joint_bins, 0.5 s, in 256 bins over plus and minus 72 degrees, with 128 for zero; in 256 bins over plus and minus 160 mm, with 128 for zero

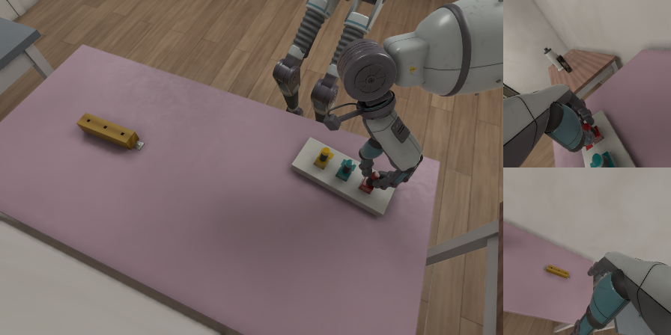R joints 105 64 -40 124 -106 102 -132, 625 -309 408, 0 0 -100, 100 0 0, 119, tips 21 -14 152, 30 130 154, 6 130 155. L joints 124 64 -109 115 63 -105 142, 632 436 83, 0 0 -100, 3 -100 0, 9, tips 21 -43 153, 34 -74 155, 9 -71 155. Torso joints 408. Camera 1023 395 648, -37 -29 -88, -60 80 -1

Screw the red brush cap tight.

128 128 128 128 128 128 128 255 128 128 128 128 128 128 128 128 128 132 152 123 144 98 178 47 0 129 120 125 127 133 126 128 132 126 128
